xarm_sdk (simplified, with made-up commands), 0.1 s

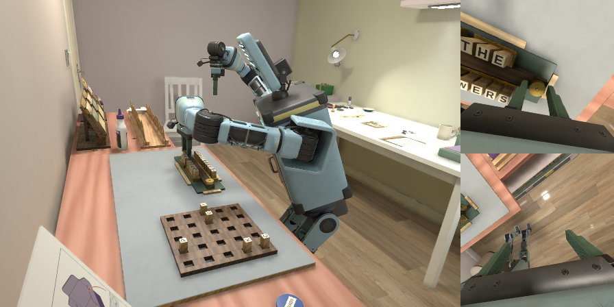R 365 -350 1257, 0 0 -100, 0 -100 0, 110. L 485 -40 1034, 0 0 -100, 51 -86 0, 39. Base. Camera 355 1267 1509, -5 -94 -35, -100 3 4
right.set_servo_cartesian([365.1, -350.0, 1257.4, -180.0, 0.0, 0.0])
right.set_gripper_position(850)
left.set_servo_cartesian([484.8, -40.0, 1033.7, -180.0, -0.2, 30.9])
left.set_gripper_position(298)
base.move(0.0, 0.0, 0.0)

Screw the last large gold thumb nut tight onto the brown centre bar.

right.set_servo_cartesian([365.1, -349.9, 1257.4, -180.0, 0.0, 0.0])
left.set_servo_cartesian([484.9, -40.0, 1034.0, -180.0, -0.2, 30.9])
left.set_gripper_position(0)
base.move(-0.1, -0.2, 0.0)
